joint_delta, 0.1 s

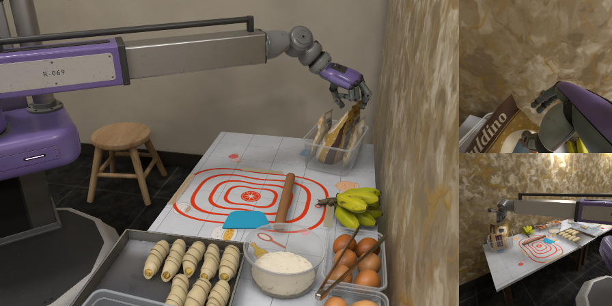R joints -78 91 321 -31 -51 61, 303 914 187, 2 29 -96, 83 52 18, 43, tips 15 19 122, 24 78 123, 6 76 123, -9 31 77, -19 32 70. Torso joints 269. Camera 1119 85 589, -79 43 -44, 49 87 -3

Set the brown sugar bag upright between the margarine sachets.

R501484500493515511501t500500500i500499500m500500500r499500500l501500501
